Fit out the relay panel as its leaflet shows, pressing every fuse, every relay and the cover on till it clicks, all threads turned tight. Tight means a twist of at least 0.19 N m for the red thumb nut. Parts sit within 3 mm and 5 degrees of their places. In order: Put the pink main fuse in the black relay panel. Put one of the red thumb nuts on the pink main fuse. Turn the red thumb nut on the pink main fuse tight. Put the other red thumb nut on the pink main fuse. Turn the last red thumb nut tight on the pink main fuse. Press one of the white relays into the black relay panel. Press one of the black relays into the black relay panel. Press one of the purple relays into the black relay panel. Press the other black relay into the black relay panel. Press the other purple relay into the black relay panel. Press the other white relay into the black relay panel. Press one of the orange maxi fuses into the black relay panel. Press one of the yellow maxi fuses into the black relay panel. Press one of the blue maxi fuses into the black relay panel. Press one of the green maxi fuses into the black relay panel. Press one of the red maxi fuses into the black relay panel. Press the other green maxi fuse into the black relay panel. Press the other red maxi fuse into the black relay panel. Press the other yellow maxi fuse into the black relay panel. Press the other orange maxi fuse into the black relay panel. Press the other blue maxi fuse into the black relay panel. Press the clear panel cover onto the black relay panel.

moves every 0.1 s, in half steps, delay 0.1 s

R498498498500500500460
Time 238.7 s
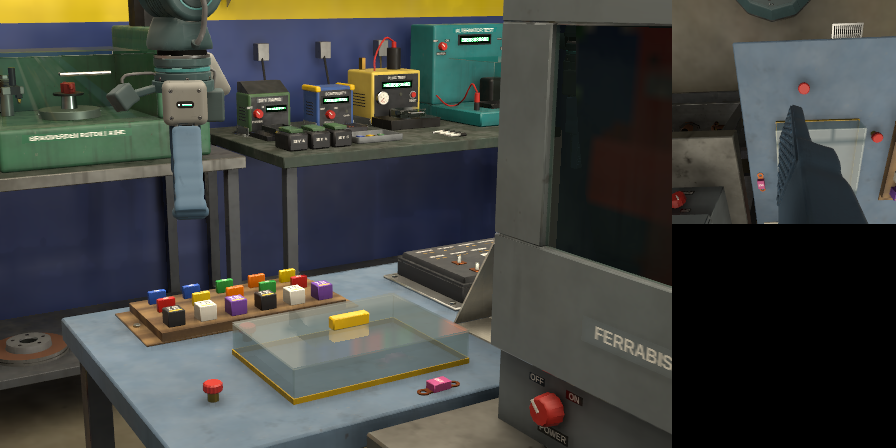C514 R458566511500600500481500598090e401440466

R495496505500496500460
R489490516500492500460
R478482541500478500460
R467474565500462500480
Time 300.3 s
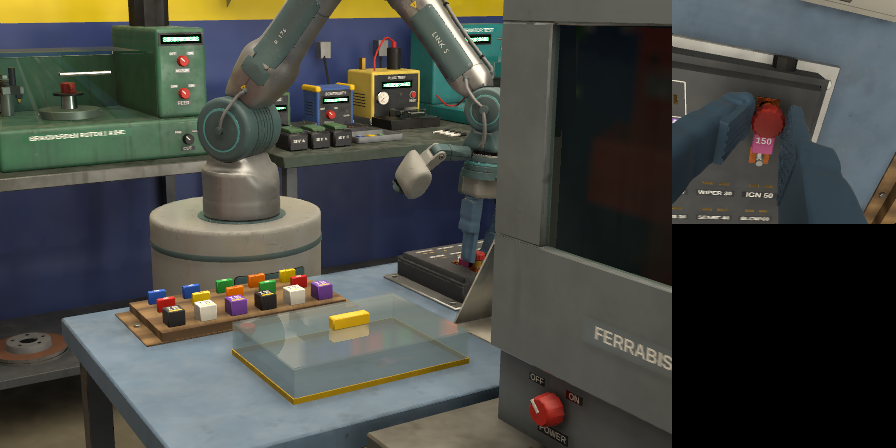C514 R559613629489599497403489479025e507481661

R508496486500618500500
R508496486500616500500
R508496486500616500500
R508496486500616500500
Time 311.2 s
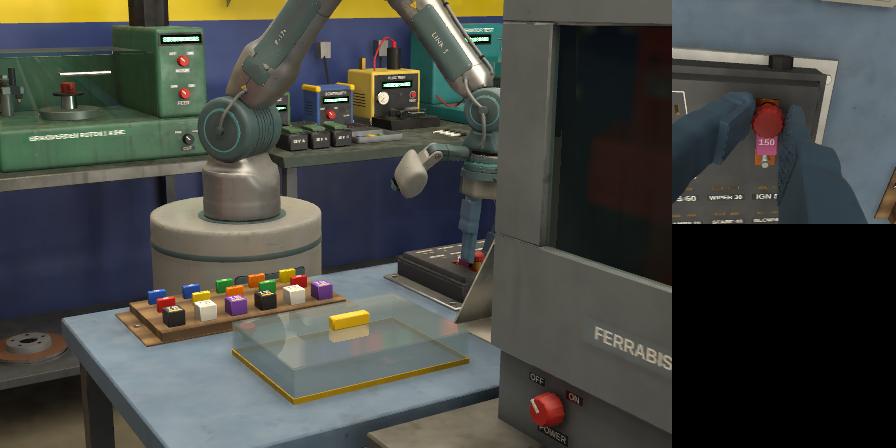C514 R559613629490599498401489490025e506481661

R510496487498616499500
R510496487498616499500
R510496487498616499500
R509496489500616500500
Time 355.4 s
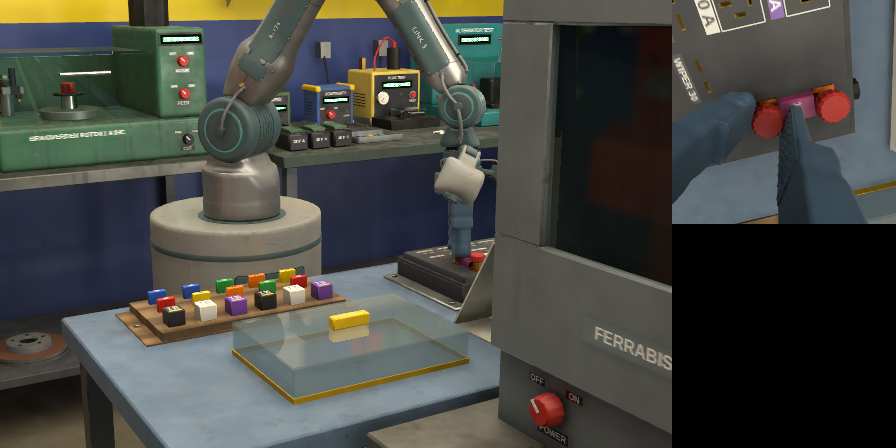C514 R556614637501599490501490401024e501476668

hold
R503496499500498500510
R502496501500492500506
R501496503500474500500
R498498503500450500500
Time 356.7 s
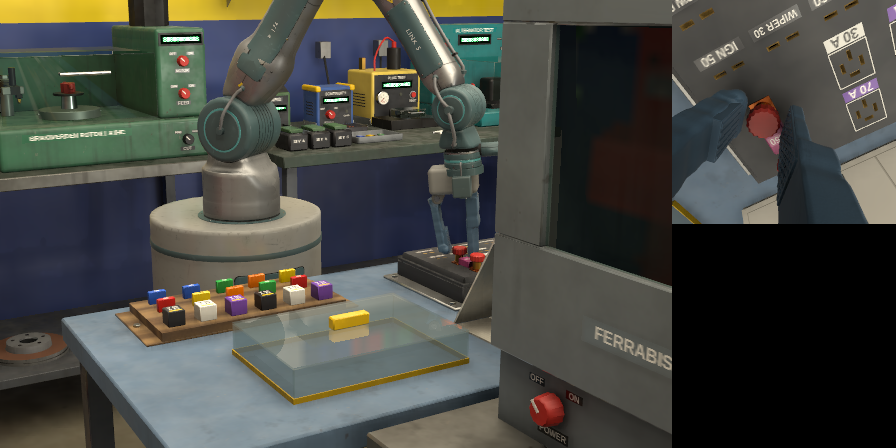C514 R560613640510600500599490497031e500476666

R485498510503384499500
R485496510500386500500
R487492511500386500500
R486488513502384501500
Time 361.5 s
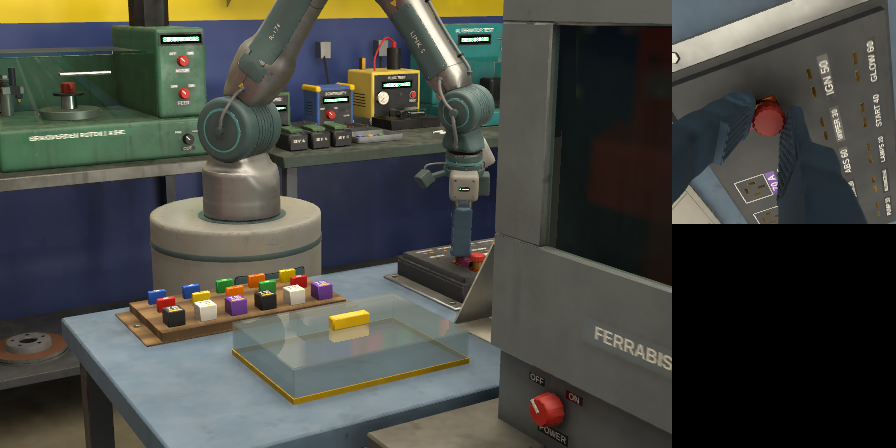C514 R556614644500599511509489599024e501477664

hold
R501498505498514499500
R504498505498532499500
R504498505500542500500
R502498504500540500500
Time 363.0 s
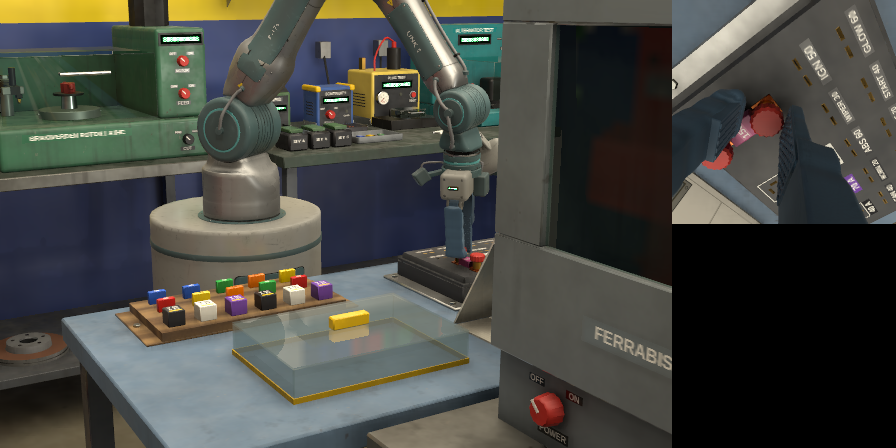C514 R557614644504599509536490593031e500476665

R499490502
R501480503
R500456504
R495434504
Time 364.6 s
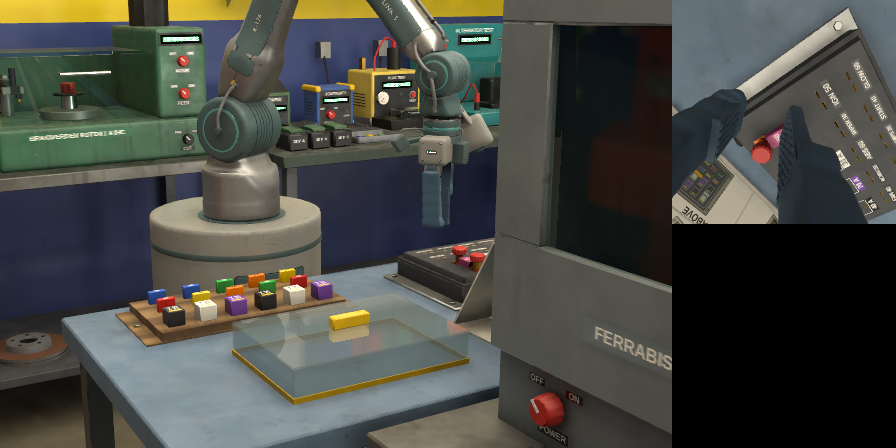C514 R546600637500600500536500593031e487469670

B485500500
R498496503 B469500500
B454500500
B445500500
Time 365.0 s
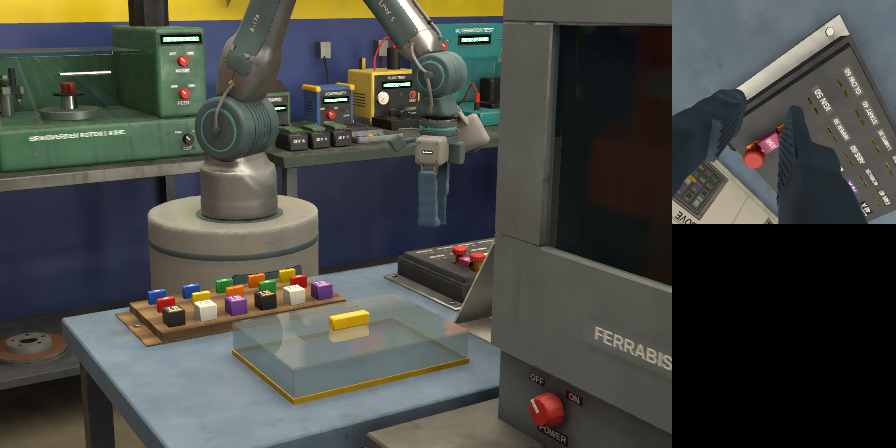C514 R542600644500600500537500593031e481469680

B441500500
B443500500
B451500500
B464500500
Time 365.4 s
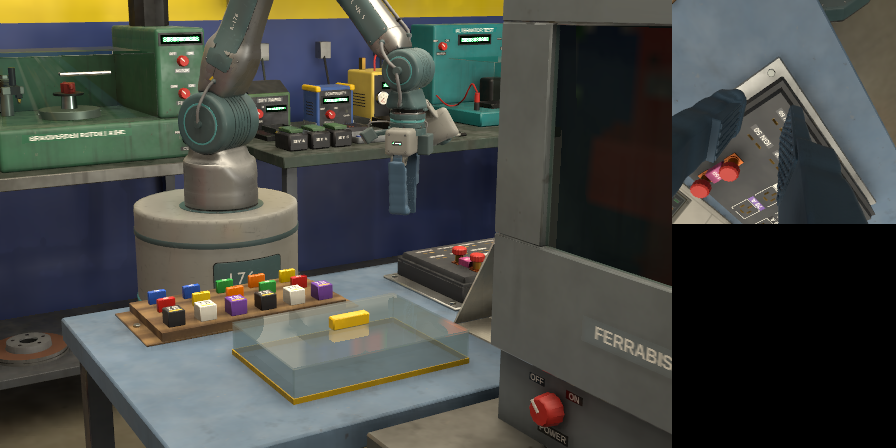C514 R531599664500600500536500593031e470469699

B481500500
hold
hold
hold
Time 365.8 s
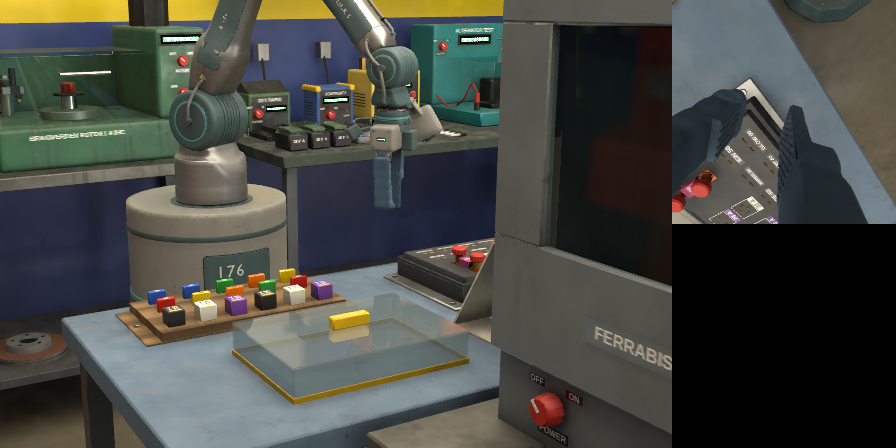C514 R527599670500600500537500593031e468469703

hold
hold
hold
hold
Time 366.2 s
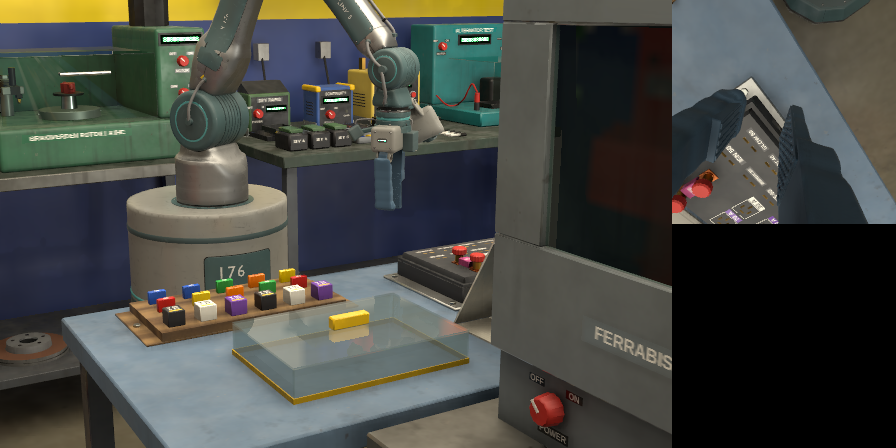C514 R527599670500600500537500593031e468469703

R484498500500502500500
R464500498500504500500
R430502494500508500500
R400502489500512500500
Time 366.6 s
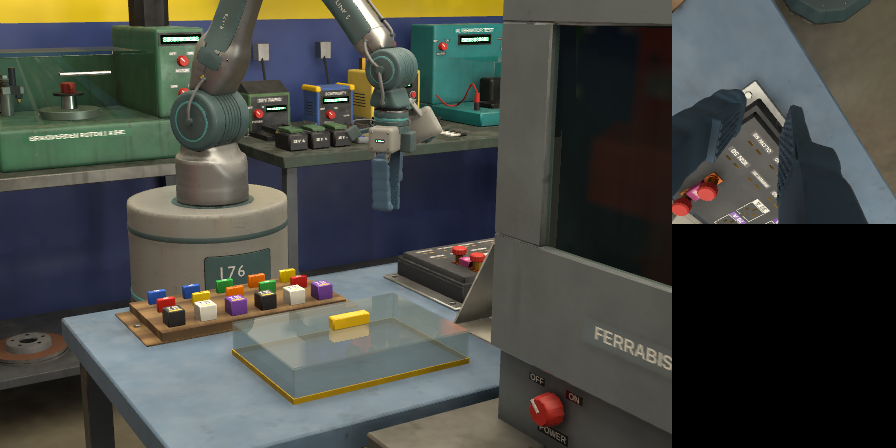C514 R524600667500600500538500592031e466469701

R375504484500518500500
R367504479500522500500
R363506475499526502500
R364506468499528502500
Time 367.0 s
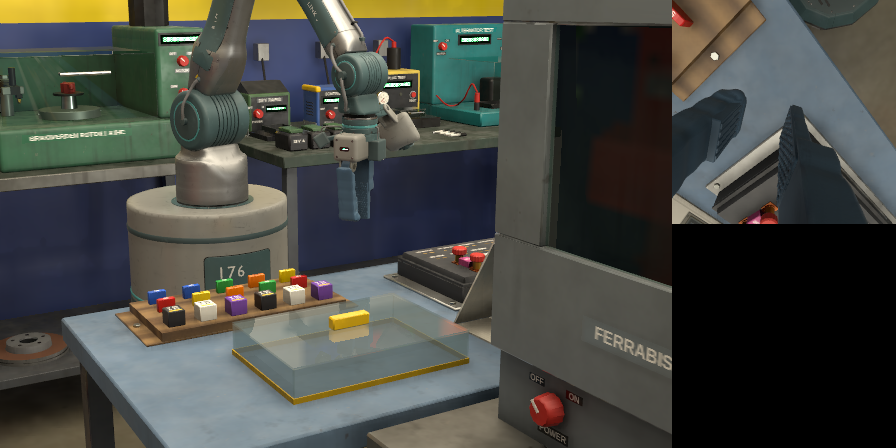C514 R507601649501600501550499587031e460469694

R366506461499528502500
R368506453498528503500
R369506446498530503500
R372506441498530503500
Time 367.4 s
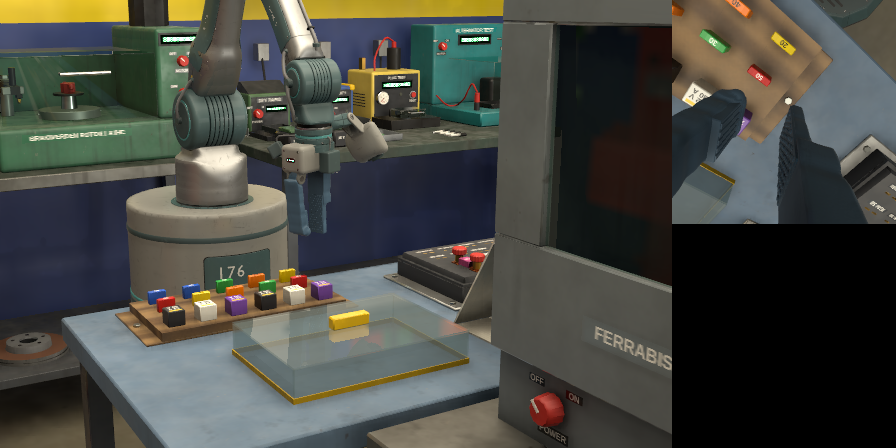C514 R488603629501600501566499575031e454471685

R375506436499530502500
R381506430499528502500
R387510424498526503500
R395516422498522503500
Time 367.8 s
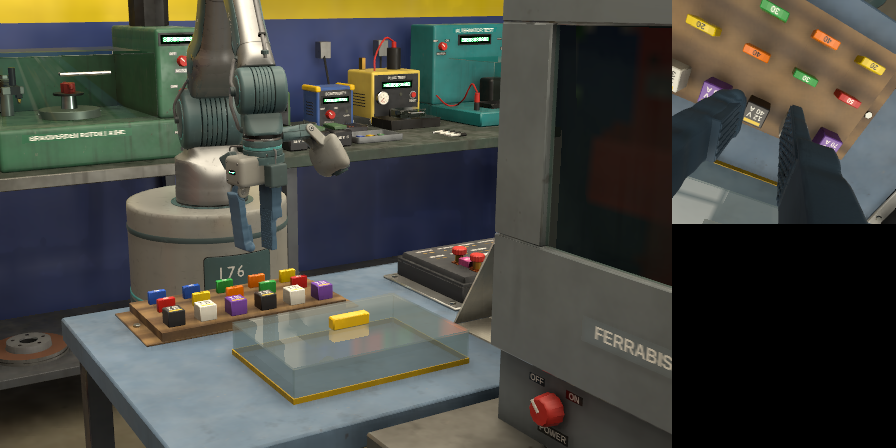C514 R468604608502600501580498560031e447475673

R415530431499518502500
R438542447499512502500
R467542470498508503500
R486532488
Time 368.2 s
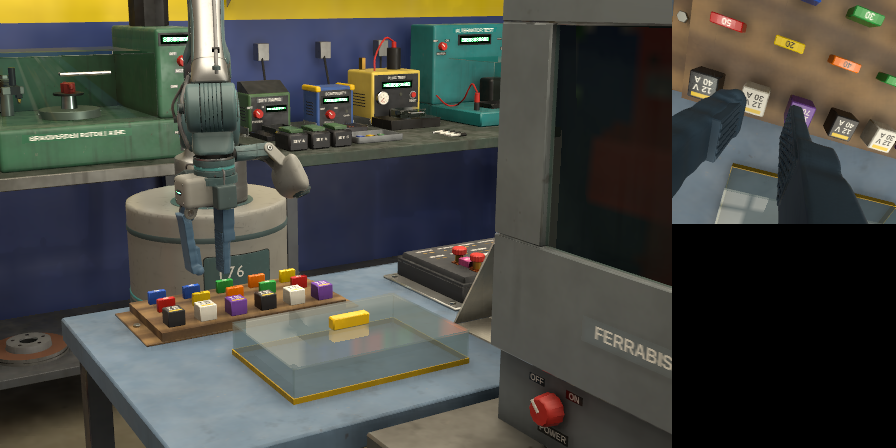C514 R454611594501600501586499551031e443482661

R498516499
hold
hold
hold
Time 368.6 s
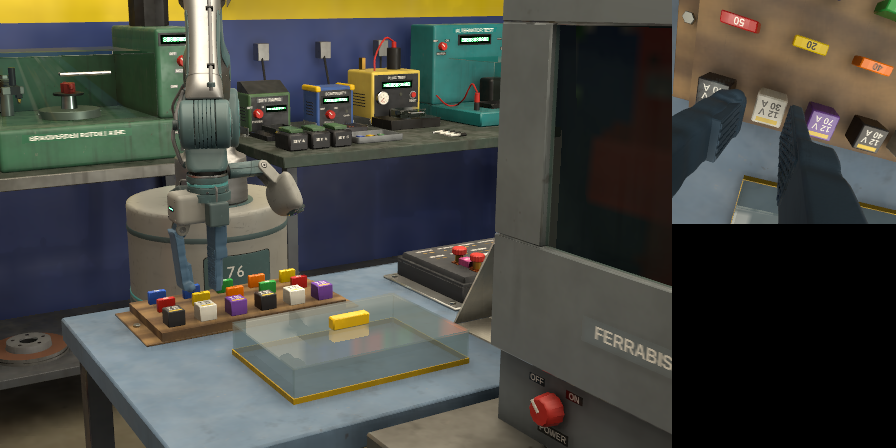C514 R453614593500600500587500550031e443483660

hold
hold
R504496505
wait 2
R502498504
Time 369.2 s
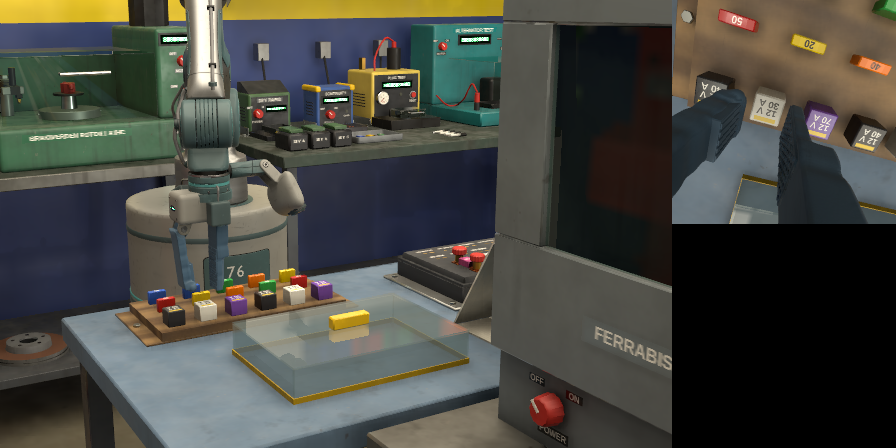C514 R454614593500600500587500550031e443483660

hold
hold
R501504503500502500500
R502510501
R503514499
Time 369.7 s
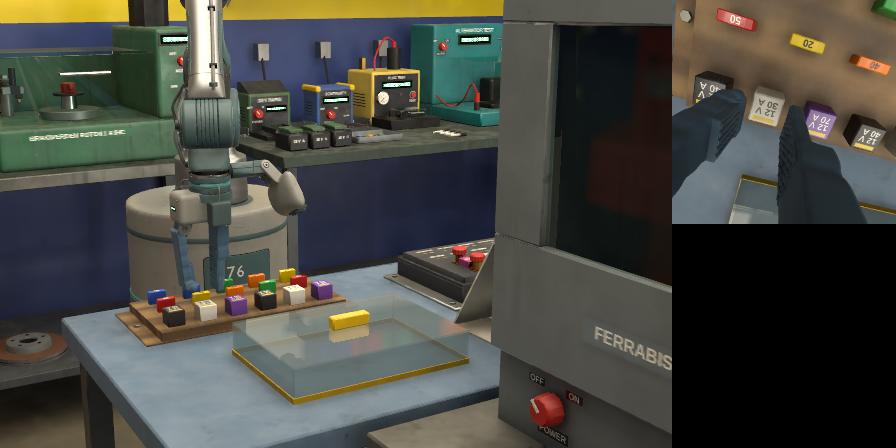C514 R454615593500600500587500549031e443484659

R503512499
R502508501
R502508501
R501522503
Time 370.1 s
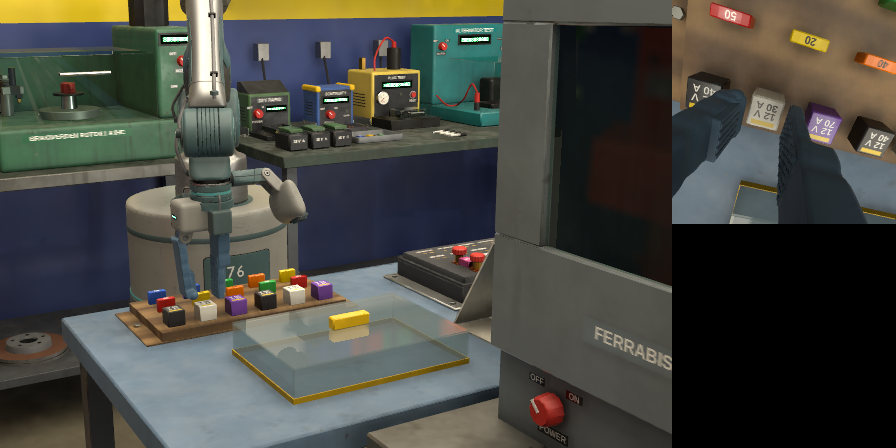C514 R454618592500600500587500549031e444485658

R501538503
R498538503
R499524502500500500469
R499510502
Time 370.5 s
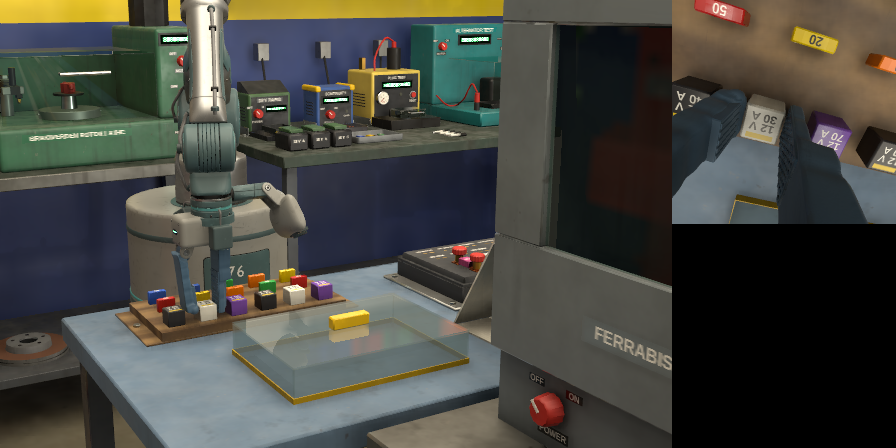C514 R454625592500600500587500549031e444489654

hold
R501498503
R501494503
R501472503
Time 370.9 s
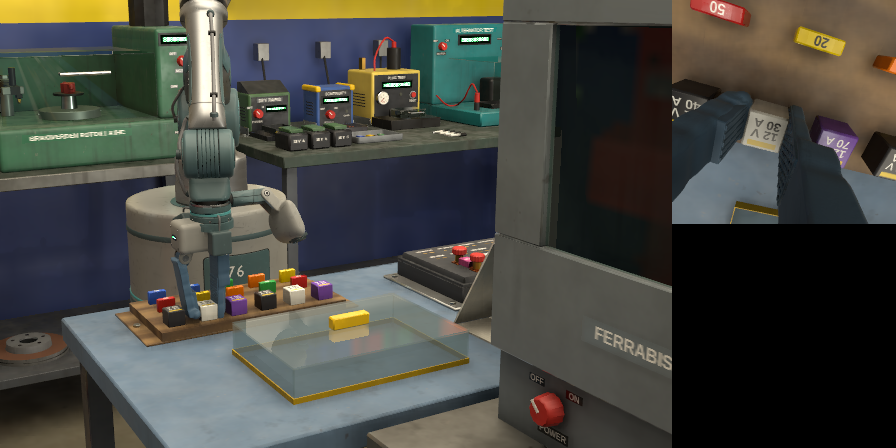C514 R454626592500600500587500549027e444489653

R502444504
R514418508
R531410515
R565416528
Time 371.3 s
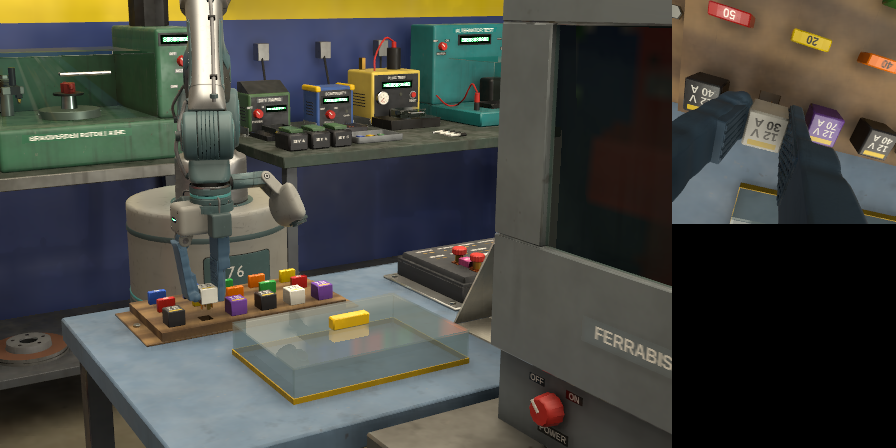C514 R456614593500600500587500549027e444482662

R596432541
R619458549
R626478553
R628492554
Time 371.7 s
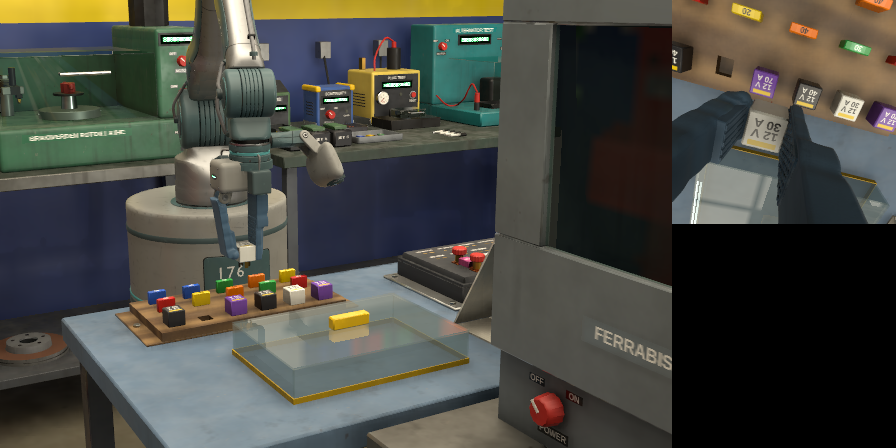C514 R475603601499600500587501549027e453477671

R628496554
R630498555
R630500555
R631500554
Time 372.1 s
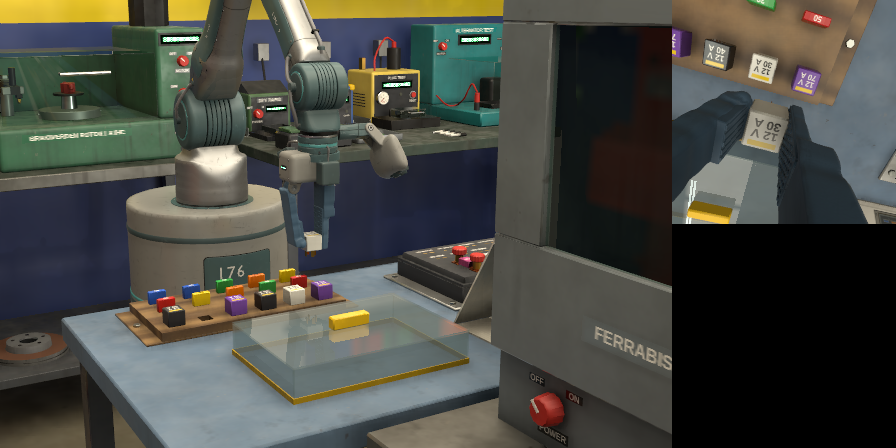C514 R501602612499600500587501549027e464478675

R629498553
R628500554
R628500554
R629500553499502497500
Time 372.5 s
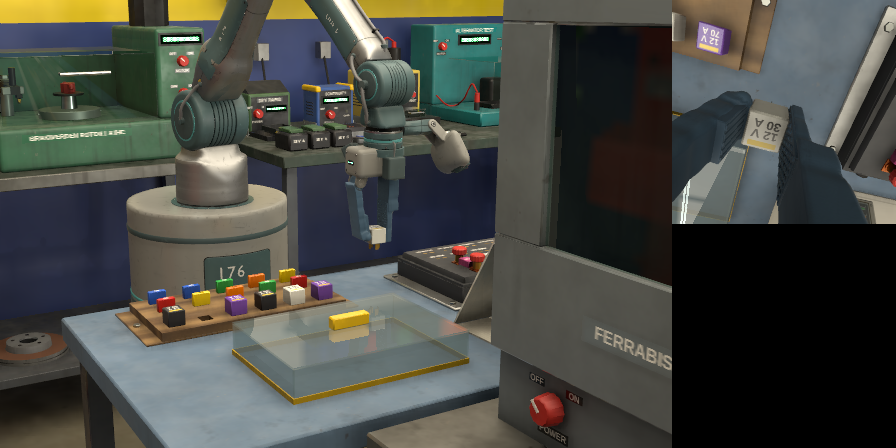C514 R527602623499600500587501549027e477482679

R629498553
R629500553
R628500554
R626500553
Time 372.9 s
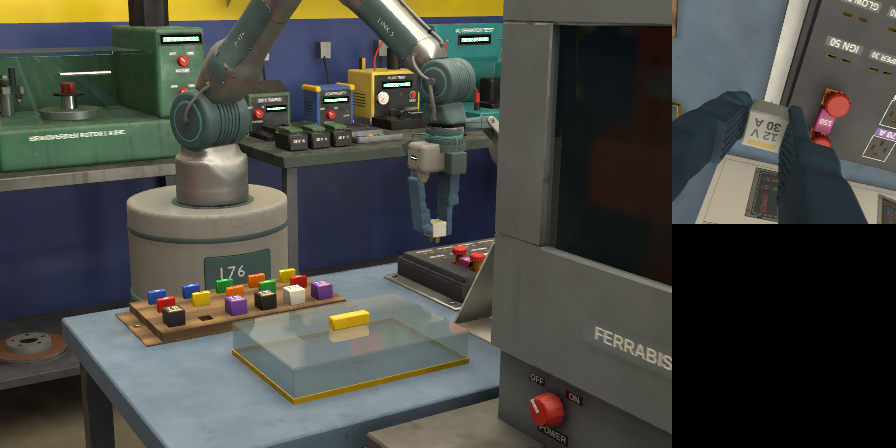C514 R553602633499600500588501548027e490488682

R626498553
R627500552
R627502552
R624508552
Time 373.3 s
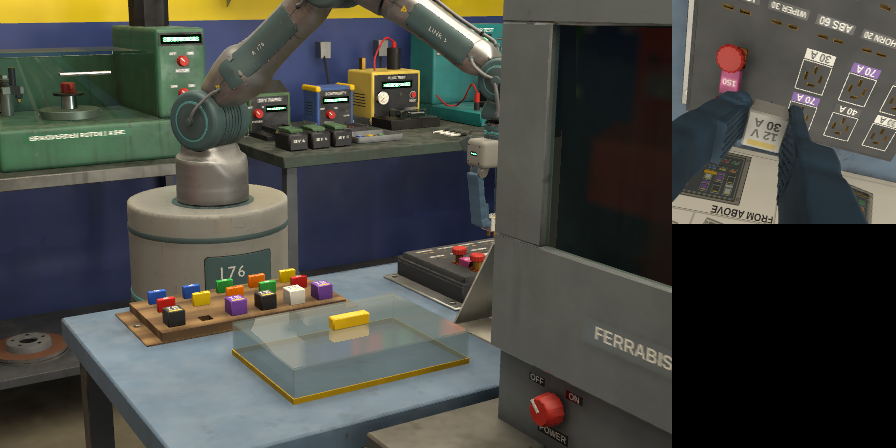C514 R579602644499600500588501548027e505500685

R620516552
R600530543
R576542532
R541540517
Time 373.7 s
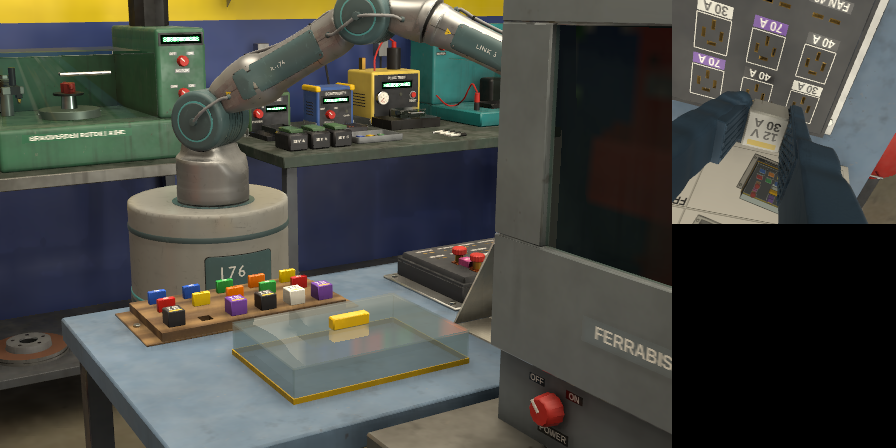C514 R602606654499600500588501548027e519517688

R517532507
R500516500
hold
hold
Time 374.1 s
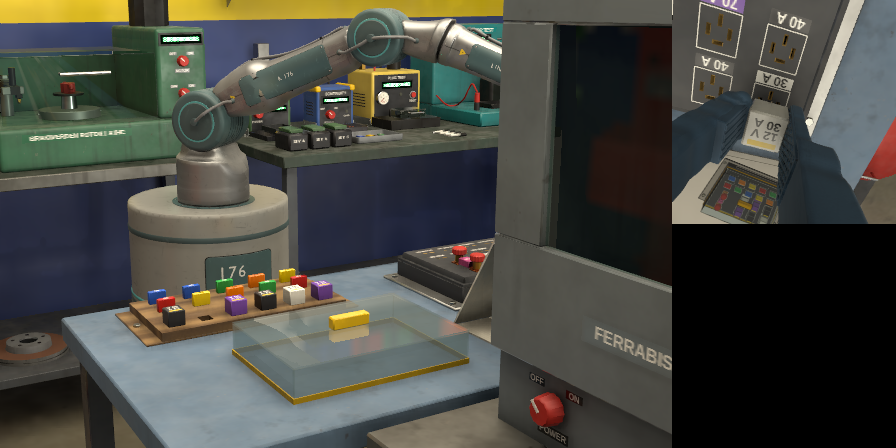C514 R606612655500600500588500548027e521521688

hold
R497498501
hold
R494498499
hold
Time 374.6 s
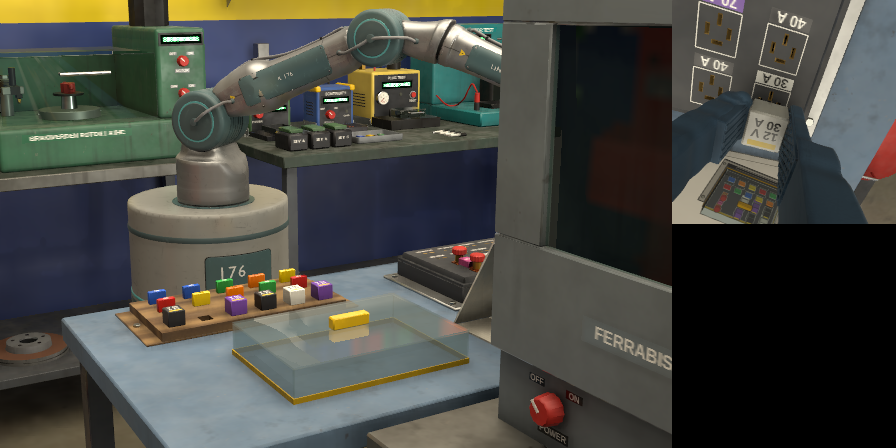C514 R606613655500600500588500548027e521521688

hold
hold
R496496502
R495498504
R493502508
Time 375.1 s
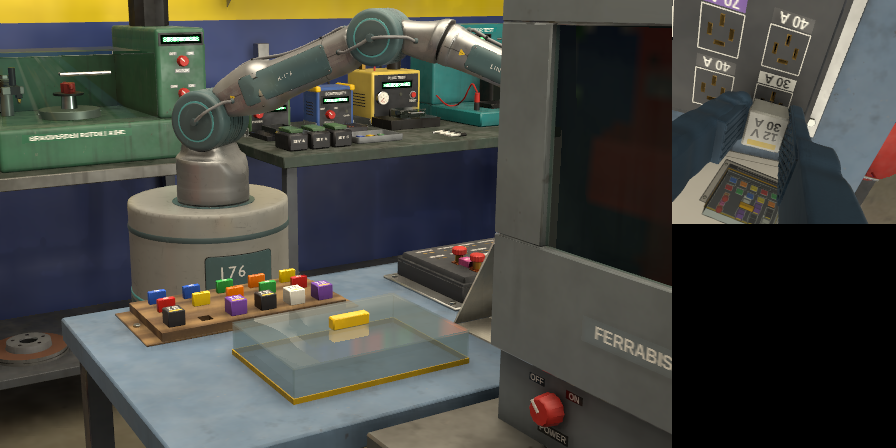C514 R606613655500600500588500548027e520521688

R494506506
R495508504
R496508502
R497508501
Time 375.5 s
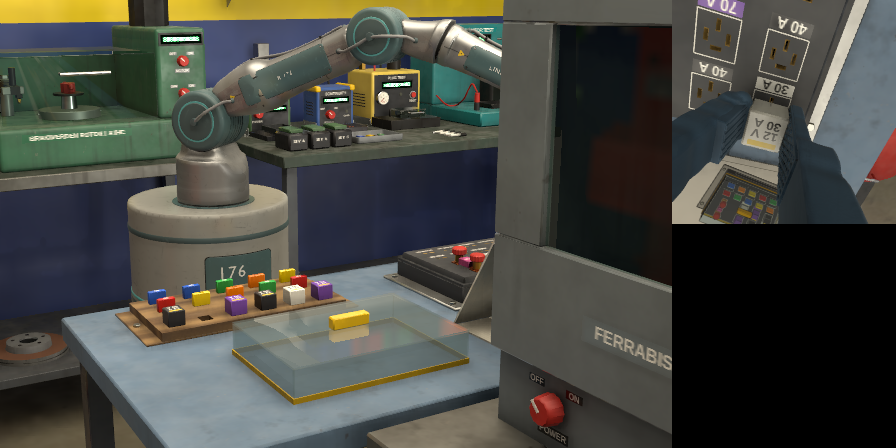C514 R606615656500600500588500548027e521521688

R497508501
R497512501
R497514501
R497516501
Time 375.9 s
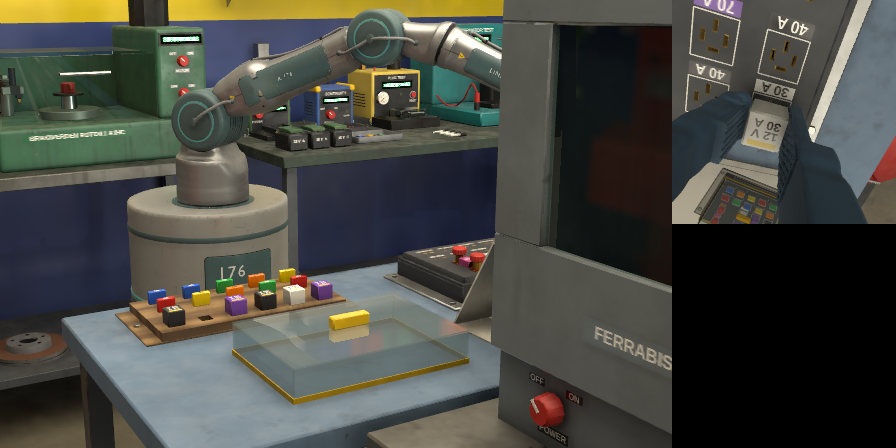C514 R606616656500600500588500548027e521522688

R497520501
R497522501
R497524501
R497520501
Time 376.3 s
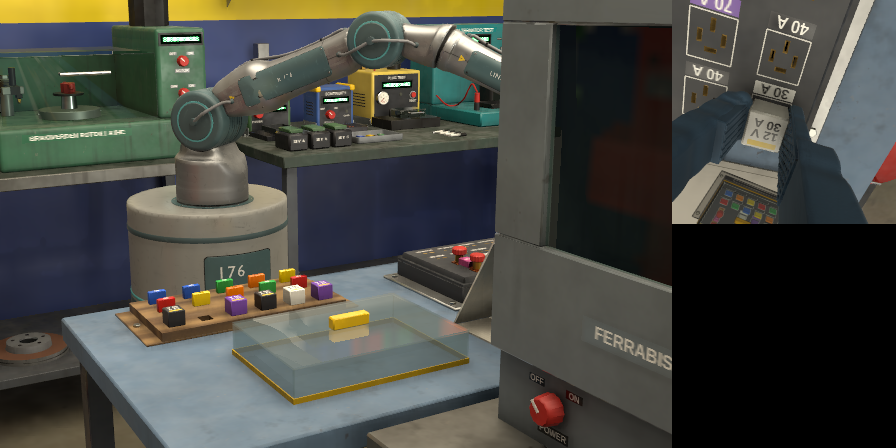C514 R606617656500600499588500548027e521523688

hold
hold
R496508502500500500500
R496500502500500500510
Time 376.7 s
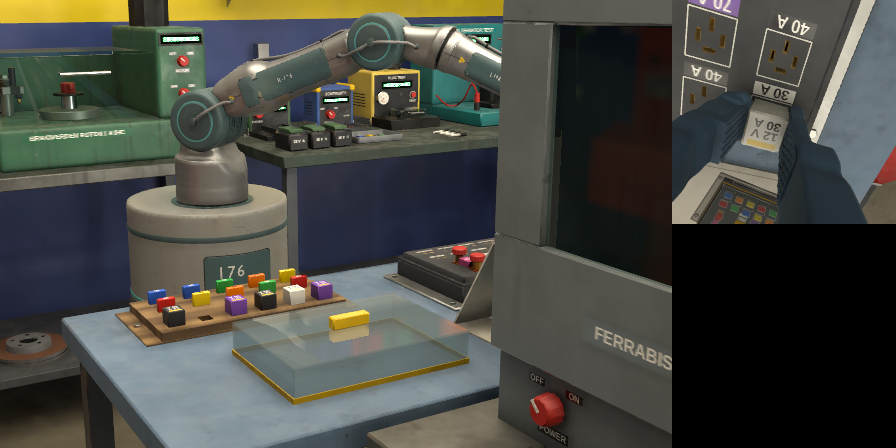C514 R606617656500600500588500548027e522523688

R496498502500500500506
hold
R495496501
hold
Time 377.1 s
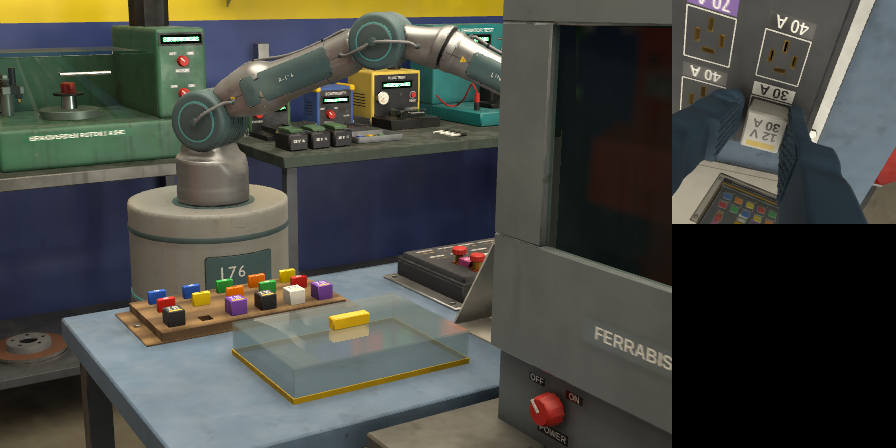C514 R606618656499600500588501548033e521522688

R497490501
R499478502
R499454502
R491434500
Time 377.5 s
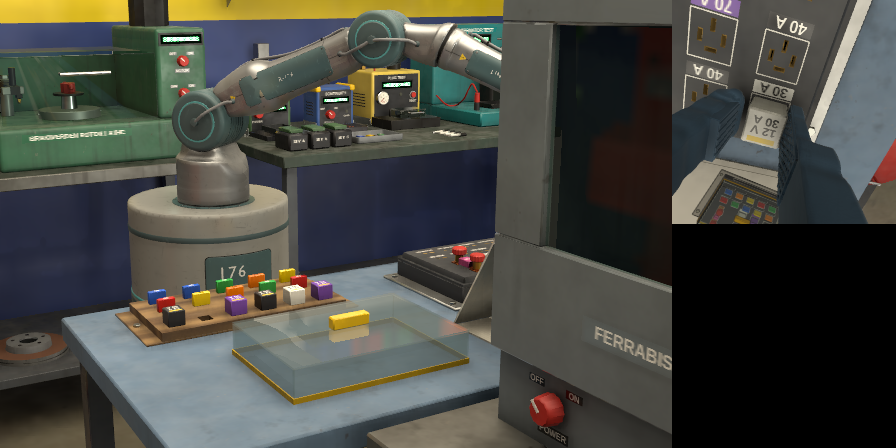C514 R606614656499600500588501548033e521521688

R462436485
R427452470
R396472457
R383484452
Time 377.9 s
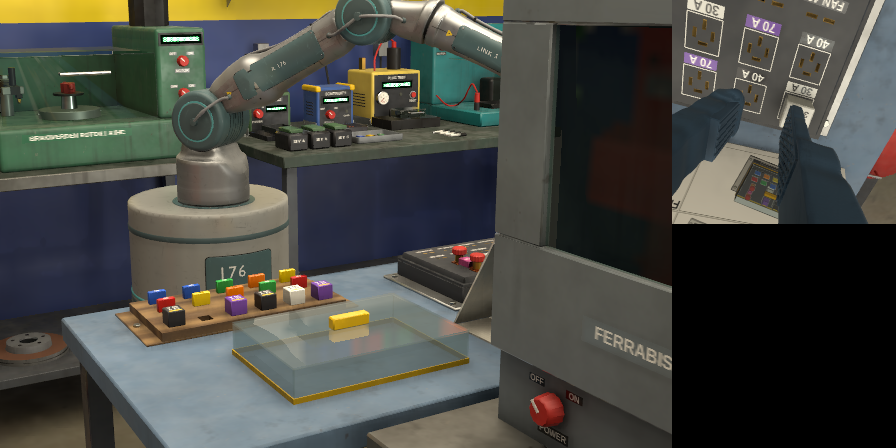C514 R594604651500600500588500548033e512507687

R375492449
R376496448
R376498448
R376498448
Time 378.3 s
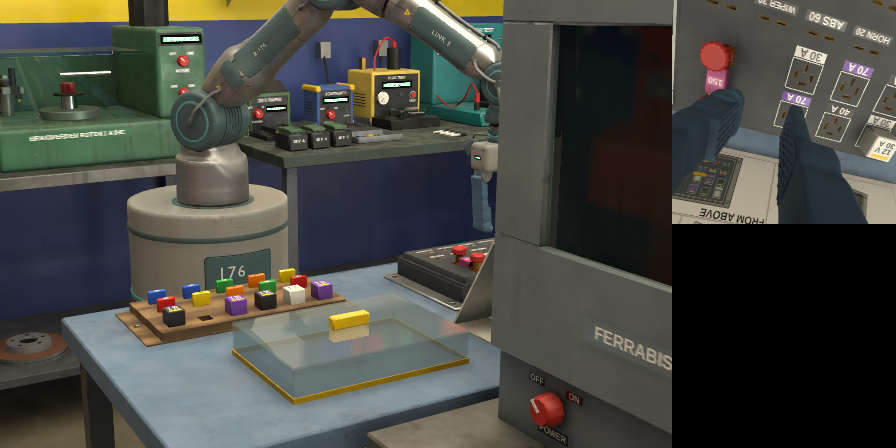C514 R569604640500600500588500548033e497493683

R376498448
R376498448
R377498449
R377498449
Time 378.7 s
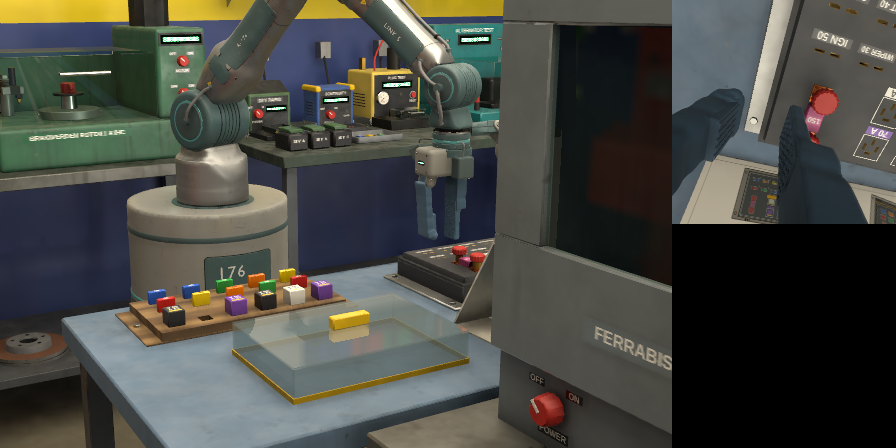C514 R544604630500600500588500548033e484485680

R376498448
R376500448
R376498448
R376500448
